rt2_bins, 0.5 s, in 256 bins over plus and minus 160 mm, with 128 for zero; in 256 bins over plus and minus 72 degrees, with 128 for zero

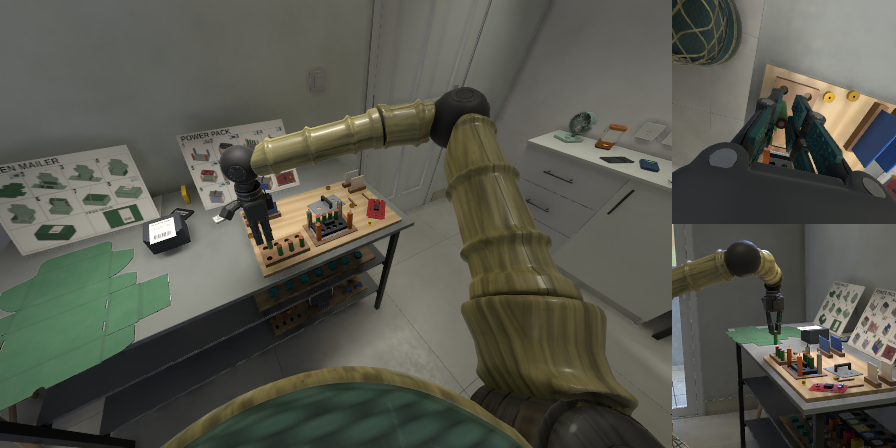R 647 55 141, 0 0 -100, 97 22 0, 16. Camera 130 -23 618, 71 -21 -67, -28 -96 0

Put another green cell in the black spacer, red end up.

0 156 47 164 128 128 128 255
